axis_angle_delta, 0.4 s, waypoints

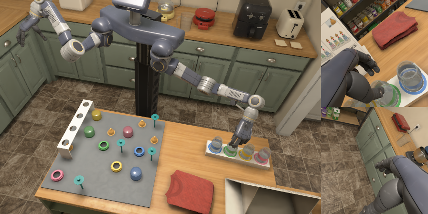R 399 -413 405, 0 0 -100, 91 -42 0, 96, tips 15 -12 123, 21 106 124, 4 106 125, -13 107 122, -28 104 102. L 218 742 144, 9 -12 -99, -98 -16 -7, 31, tips 15 -23 125, 24 -69 125, 6 -70 126, -10 -40 66, -21 -39 59. Base. Camera 1029 699 1113, -61 -30 -73, -50 86 7

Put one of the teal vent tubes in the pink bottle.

right position: 0.0 0.0 0.0
left position: 8.0 -7.7 1.2; rotation: 0.82 0.57 0.03 1.3; gripper: 1.0; thumb: 0.1 -1.6 -0.5; index: -0.1 0.9 -0.2; middle: 0.0 0.9 -0.4; ring: 0.0 0.0 -0.3; little: 0.0 0.0 -0.2
base: 0.0 0.0 0.0
